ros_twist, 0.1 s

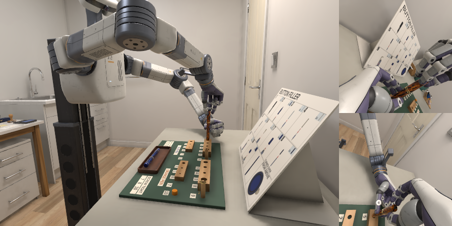R 547 28 966, -3 1 -100, 46 89 0, 21, tips 15 29 125, 24 65 125, 6 65 125, -10 40 66, -21 39 60. L 549 34 888, -39 -92 1, -92 39 8, 9, tips 15 -33 125, 24 -57 126, 6 -58 125, -10 -43 56, -22 -41 51. Base. Camera 570 -825 1121, -22 96 -18, 97 22 -3

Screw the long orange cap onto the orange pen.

right_twist: {linear: {x: 0.002, y: 0.005, z: -0.010}, angular: {x: 0.10, y: -0.05, z: 1.38}}
right_gripper: {position: 0.021}
right_thumb: {thumb_x: 0.000, thumb_y: 0.000, thumb_z: 0.000}
right_index: {index_x: 0.000, index_y: 0.000, index_z: 0.000}
right_middle: {middle_x: 0.000, middle_y: 0.000, middle_z: 0.000}
right_ring: {ring_x: 0.000, ring_y: 0.000, ring_z: 0.000}
right_little: {little_x: 0.000, little_y: 0.000, little_z: 0.000}
left_twist: {linear: {x: 0.000, y: 0.000, z: 0.000}, angular: {x: 0.00, y: 0.00, z: 0.00}}
left_gripper: {position: 0.000}
left_thumb: {thumb_x: 0.000, thumb_y: 0.000, thumb_z: 0.000}
left_index: {index_x: 0.000, index_y: 0.000, index_z: 0.000}
left_middle: {middle_x: 0.000, middle_y: 0.000, middle_z: 0.000}
left_ring: {ring_x: 0.000, ring_y: 0.000, ring_z: 0.000}
left_little: {little_x: 0.000, little_y: 0.000, little_z: 0.000}
cmd_vel: {linear: {x: 0.000, y: 0.000}, angular: {z: 0.00}}
